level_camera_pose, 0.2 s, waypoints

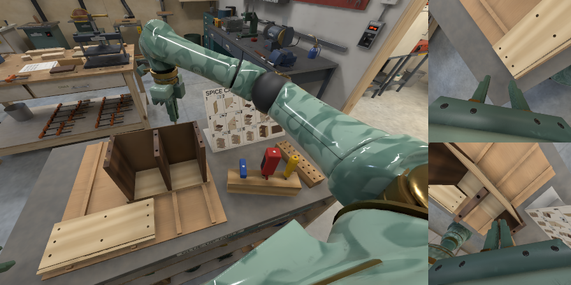R -129 316 435, 1 100 -1, 24 0 97, 6. L -507 469 78, -20 92 34, 78 36 -52, 40. Base. Head -30 45. Camera 1479, 0 71 71, 100 0 0
R468579359501600499524500597006 L373617270480592534578536448040 B500500500 E500500

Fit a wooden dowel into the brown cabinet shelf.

R456581356500600500524500597000 E501500
